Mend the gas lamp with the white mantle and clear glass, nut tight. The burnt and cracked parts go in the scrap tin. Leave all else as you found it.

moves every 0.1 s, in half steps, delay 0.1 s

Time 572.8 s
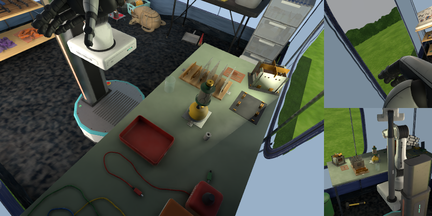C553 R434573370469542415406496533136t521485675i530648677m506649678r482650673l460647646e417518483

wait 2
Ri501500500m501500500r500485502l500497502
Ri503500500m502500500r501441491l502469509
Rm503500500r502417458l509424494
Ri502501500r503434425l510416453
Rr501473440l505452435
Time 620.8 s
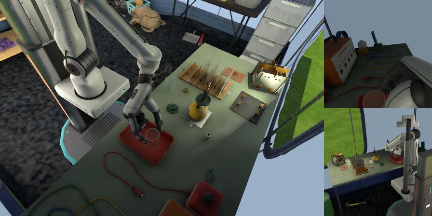C553 R500651329543574448424499436032t521529676i522601678m509564589r485560580l469559573e418546413

R499526502
R497516500
R497506500
Rt501511499r500501499
hold
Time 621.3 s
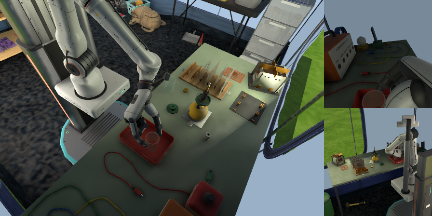C553 R500656329543574448424500436032t522529676i522601678m509564589r485560580l469559573e420546412

hold
Rt500506499i500494499
Rt499500500i500500501r500499500
Rt499499500i500501500
R497500500t499499500i500501500
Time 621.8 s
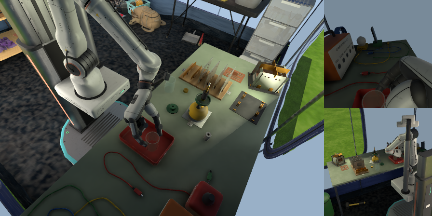C553 R500656329543574448424500436034t523528677i522602679m509564589r486560580l469559573e420546412

Rt500498499i500502499r500501500
R499494502t500497500i500503500
R496486505t500494500i500508500m500498506r500499505l501498504
R492476511t499496500m500497510l500498504
R492458521500496500500m500498511r500499504l501496505
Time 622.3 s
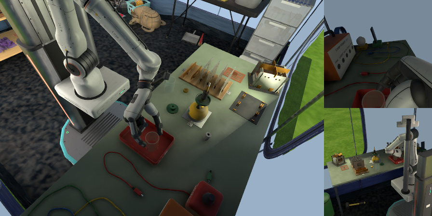C553 R499653331543574448424500436042t522522677i522610678m509562595r486559584l469557576e417546413

R498442533502492501500m500500509r500498508l501499506
R515432546505488504500m499501506l501499505
R534430555505482504500r500499506l500501504
R553436557506476505500m500500502l500500503
R563446557505474506500r500500502
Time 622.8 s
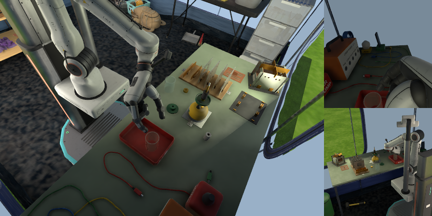C553 R503638342547576455431500427043t521522676i522611678m508562604r486557593l469556583e402547416

R571450555505472506500m500500501
R575456553507470508500
R578460553507470508500
R581464553505470506500
R585470551505468506500
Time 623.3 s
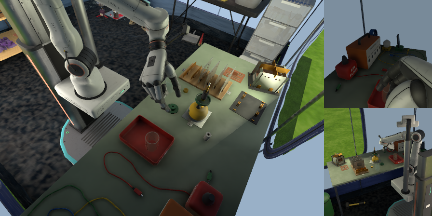C553 R523626359550582472452499412043t521522676i522611678m509562606r486557594l469556584e406546414

R587478547505470506500
R592490544502472507500
R590506537502474507500
R576524522503482502500
R557536507503490500500
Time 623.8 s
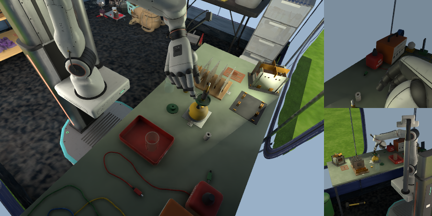C553 R547624371548587487475499403043t521522676i522611678m509562606r486557594l469556584e422546414

R536534499
R521526496
hold
R500504497
hold
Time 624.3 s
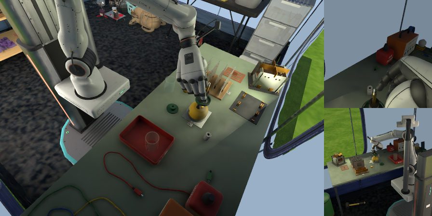C553 R554630371549587489478500403043t521522676i522611678m509562606r486557594l469556584e428547413

hold
R500496503
R502496504
R502496504
hold
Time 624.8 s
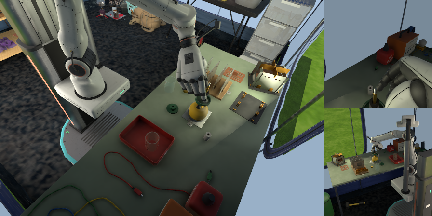C553 R555630372549586489478500403043t521522676i522611678m509562606r486557594l469556584e428547414

hold
hold
Rt500506500i500494500
Rt500512500i500489500
Rt500512500i500488500
Rt500511500i500487500
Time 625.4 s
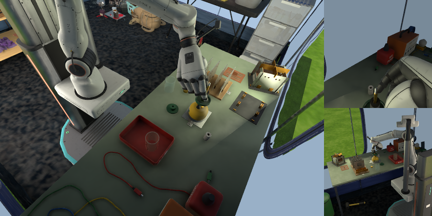C553 R555630372549587489478500403028t521532676i522601678m509562605r486557594l469556584e428547414

Rt500509500i500487500
Rt500509500i500487500
Rt500510500i500494499
Rt500510500i500494499
Rt500499500m500500499r500500499l501500499
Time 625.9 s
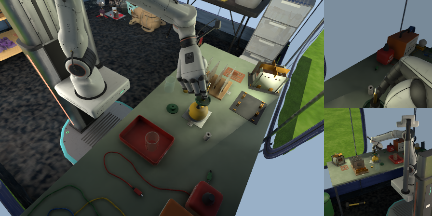C553 R555630372549586489478500403007t521546677i522587678m509562606r486557594l469556584e428547414

Rt500500498i501492498m500499495r500500496l501501496
Ri501493498
Rt500506499i501491498m500500495r500500496l501501496
R497492500m500500495r500500496l501501497
R497480500t501506499r500500496l500501497
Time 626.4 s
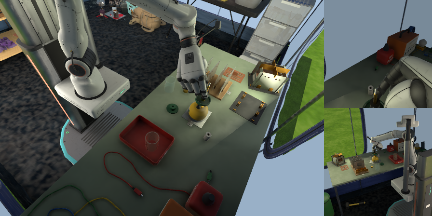C553 R555630372549587489478500403007t521544676i522584678m509562599r486557588l470557579e428547414

R497460500m500500496r500501496l500501497
R497436500m500500496r500501496l500501497
R497420500m500500496l500501497
R497416500m500501497r499502498
R497428498
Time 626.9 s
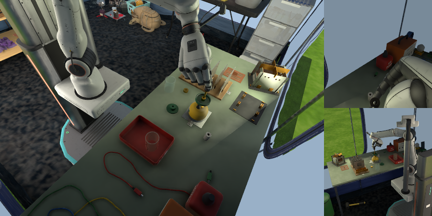C553 R555613372549587489478500402008t521544676i522584678m509562593r486558583l469559574e424546414

R494446498498502499500
R480472490498506499500m500500499r500501499
R459496482500512500500
R438514473500520500500
R420530467500524500500
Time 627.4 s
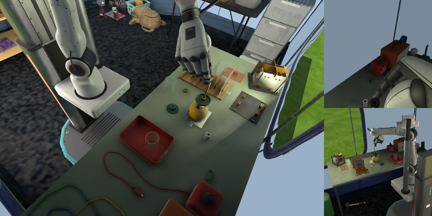C553 R546607368548586484469500405008t521544676i522584678m509563592r486560582l469559574e419546414

R412540464500526500500
R410546463500528500500
R414548465499528502500
R415550464500528503500
R415550464500528503500
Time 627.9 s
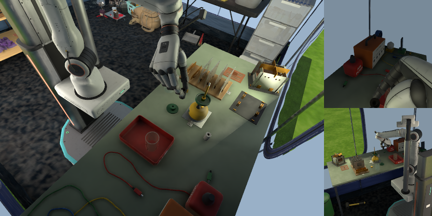C553 R523620358543586473447500415008t521544676i522584678m509563592r486560582l469559574e408546414

R415550464500528503500
R413550463499530502500
R415550464499530502500
R416554465500528503500
R419558465500526503500
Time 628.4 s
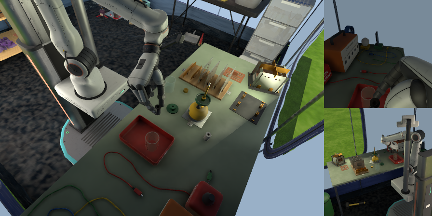C553 R499634348535586463427500432008t521544676i522584678m509563592r486560582l469559574e403547416

R425558467500524503500
R436556472499522502500
R453550480499516502500
R473538490502510501500
R488524496
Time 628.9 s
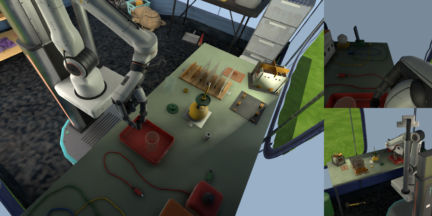C553 R484647341528586458417500444008t521544676i522584678m509563592r486560582l469559574e404547417

hold
hold
hold
R498508499
R498520499
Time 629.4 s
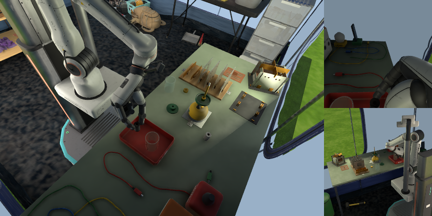C553 R484650341528587458416500445008t521544676i522584678m509563592r486560582l469559574e406546417

R498536499
R497548500
R497546500
R498534499
R498522499500500500500
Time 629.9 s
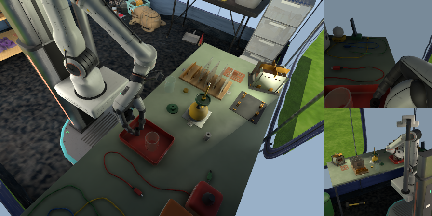C553 R483660341528586458416500445008t521544676i522584678m509563592r486560582l469559574e413546414

R500516500
hold
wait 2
Rt501504499i501495499
R497500500t500501500i500498500
Rt500499500i500501500
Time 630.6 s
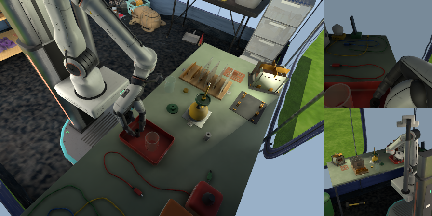C553 R483662341527586458416500445009t522543676i522584679m509563592r486560582l469559574e414546414

Ri500502500
Rt500499500i500502500
Rt500498500i499503500
Rt500494500i499507500m500500502r500499502l500499502
Rt500489500i499513499m500500503r500500505l500498505
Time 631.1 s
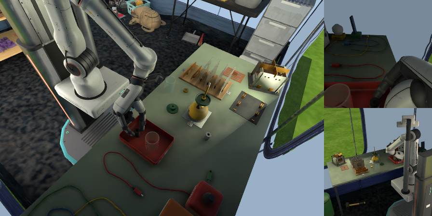C553 R483662341527587458416500445017t522538676i522590678m509563593r486559583l469558575e414546414

Rt499492500m500496506r500499505l500499505
Rt500498500m500496507r500500505l500500504
Rm500498506l500500504
Rr500500503
Rm500501503r500500503l501500502
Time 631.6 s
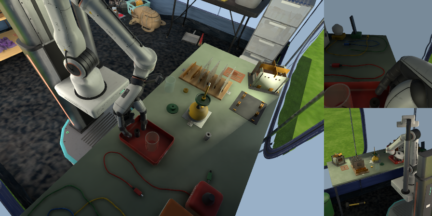C553 R483662341527586458416500445024t522534676i521599678m509559601r486559590l469557582e414546414

Rl501500502
R499498502m500501502r500499502l501499501
R499496502m499501502l501499501
R499494502m499501502r500499502
R495488506m500502502l500499501
R494478511
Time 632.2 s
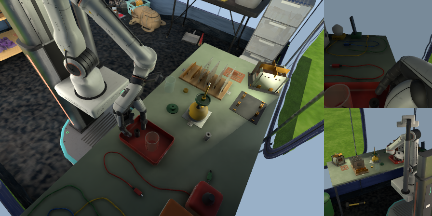C553 R483661342527586458416500445025t522534677i522600678m509561605r486557594l470556584e412546415

R504462515498494499500m500501501
R522448517498486499500
R549444512498476499500
R574444505497468498500
R586452499497466498500
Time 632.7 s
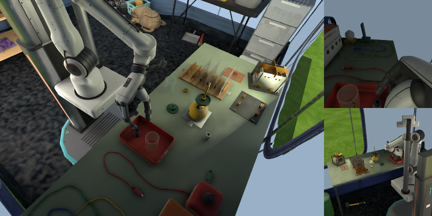C553 R496646345537585463429500429026t522534677i522600678m509562605r486557594l469555585e404547416

R591458495498464496500
R589470494496462495500
R589478491495462494500
R590488490496462492500
R590498487498462493500
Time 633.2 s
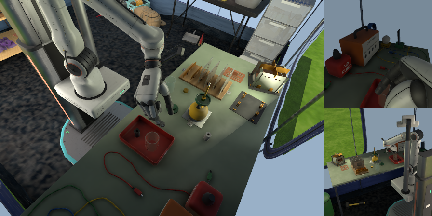C553 R519640344549583474454499411026t522534677i522600678m509562605r486557594l469555585e409546415

R589510484499464492500
R590518483497464490500
R590528480497464490500
R586538479499464492500
R577544480499470492500
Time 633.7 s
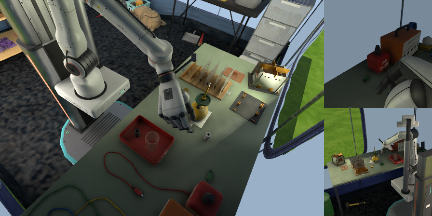C553 R547647340560580494490500400026t522534677i522600678m509562605r486557594l469555585e424546410

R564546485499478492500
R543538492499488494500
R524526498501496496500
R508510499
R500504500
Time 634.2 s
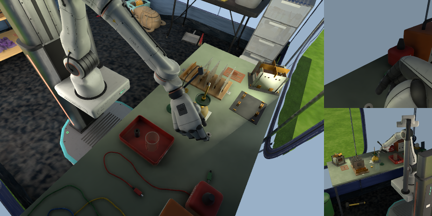C553 R557655339563577499499500400026t522534677i522600678m509562605r486557594l469555585e435549405

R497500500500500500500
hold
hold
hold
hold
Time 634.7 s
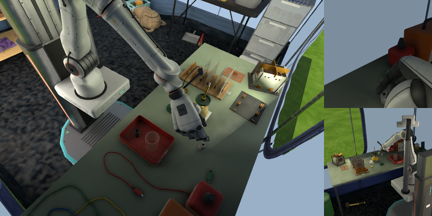C553 R557655339563578499499500400026t522534677i522600678m509562605r486557594l469555585e435549405

R494486498
R489476492500502500500
R472474477500506500500
R459482462500510500500
R455500456500512500500
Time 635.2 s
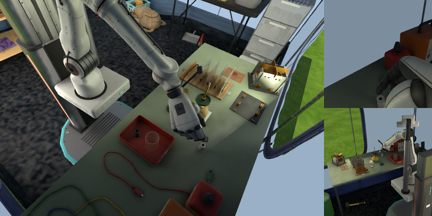C553 R551650334563578497494500400026t522534677i522600678m509562605r486557594l469555585e431548406

R464514458500512500500
R483522470500508500500
R499522484
R504512495
R500504500
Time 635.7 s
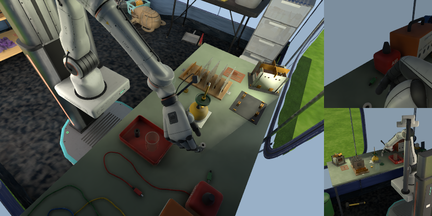C553 R547655327563578493489500401026t522534677i522600678m509562605r486557594l469555585e433548404

R499498502
hold
R500500500
R506506499
R511516498
R518528499500502500500
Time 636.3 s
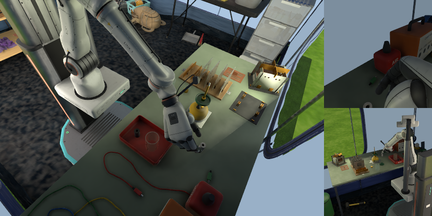C553 R548656327563578493489500401026t522534677i522600678m509562605r486557594l469555585e435549403

R521534498
R520530497
R514520498
R507508500
hold
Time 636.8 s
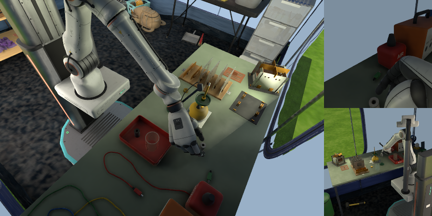C553 R554664326562578493488500401026t522534677i522600678m509562605r486557594l469555585e443552400

R497498500
hold
Rt500502500i500499500
Rt500508500i500493500
Rt499511500i500490500
Rt499511500i500489500
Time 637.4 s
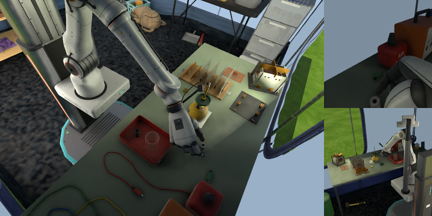C553 R554664326563578492488500401019t522539677i522596678m509562605r486557594l469555585e443551400

Rt500509500i501489500
Rt500502499i500497499m500500499r500500499l501500499
Rt501504498i501496498m500500496r500500496l501501496
Rm500499495
R497496500t501506499i501496499m500500495r500500496l501501496
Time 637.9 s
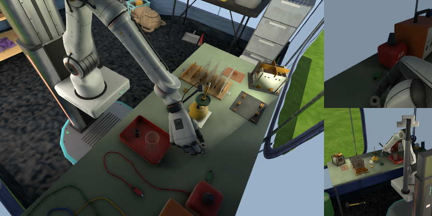C553 R554664326563578492488500401007t521546676i522587677m509562603r486557591l470556582e443551400

R497488500i500495499m500500495r500500496l501501497
R498474499m500500496r500500496l500501497
R499452502m500500496r500501496l500501497
R498430506m500500496r499501496l500501497
R499412514
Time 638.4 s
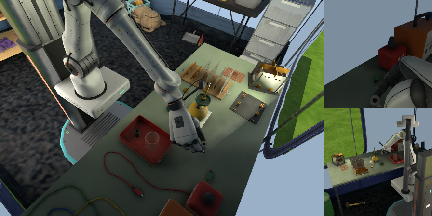C553 R553654327563578492488500401007t521547676i522587678m509562595r486558584l470558576e437549403

R499404524500500500500m500501497r499501497l500501498
R501406536500502500500
R501408546500502500500
R502412554500502500500r500502499
R501416558500504500500
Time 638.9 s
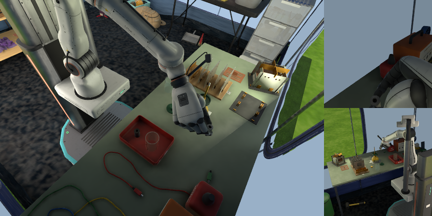C553 R554632336563577491486500401007t521547676i522587678m509563592r485559582l469559574e424546410

R502422564500504500500
R502426571502504501500
R502428574502504501500
R503434577500504500500
R503440577500504500500
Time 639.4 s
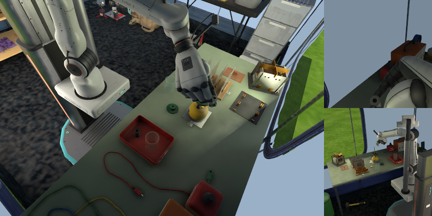C553 R554611354562578488481499402007t521547676i522587678m509563592r486560581l469559574e417546413

R504448575
R503470562503502500500
R502492547
R501510528500502500500
R499518512
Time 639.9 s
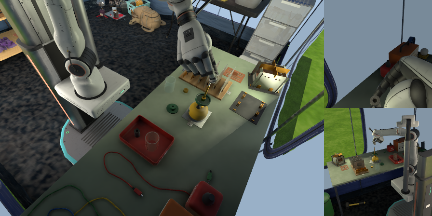C553 R555603371562578486478500402007t521547676i522587678m509563592r486560581l469559574e416546414

hold
R498502499
hold
hold
R500504503
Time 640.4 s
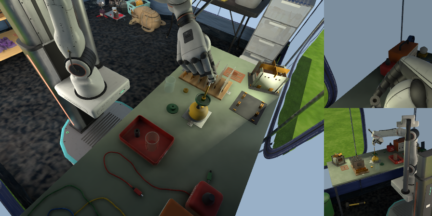C553 R555606372561578485478499403007t521547676i522587678m509563592r486560581l469559574e417546414

R502510507
R501520506
R499526502
R497540500
R500554500
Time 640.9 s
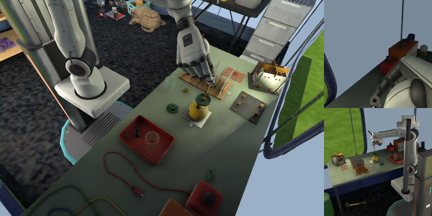C553 R555614373561578485478499403007t521547676i522587678m509563592r486560581l469559574e418546414

R498564499
R498564499
R497558500
R499548502
R497532500
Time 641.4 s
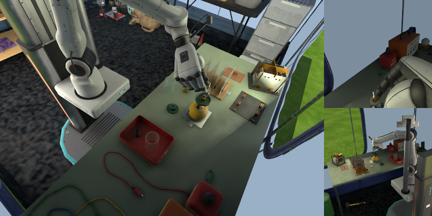C553 R555629373562577485477499403007t521547676i522588678m509563592r486560581l469559574e423546414

R498520499
R498510499
hold
hold
Rt500503499i501496499
Rt500501500i500499500
